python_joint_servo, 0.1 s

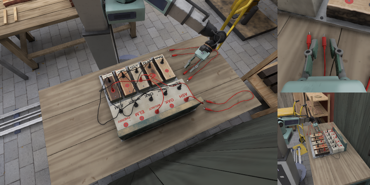R joints 35 72 86 87 -50 -96 -63, 386 -450 857, -68 -46 -57, -56 83 0, 30. Torso joints 696. Base. Camera 14 -905 1606, 5 41 -91, 99 -13 -1
arm.servo_j([0.614, 1.250, 0.086, 0.087, -0.879, -1.671, -1.101])
arm.gripper.move(0.030)
torso.move(0.696)
base.move(0.000, 0.000, 0.000)

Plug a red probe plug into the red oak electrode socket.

arm.servo_j([0.635, 1.220, 0.086, 0.086, -0.887, -1.631, -1.094])
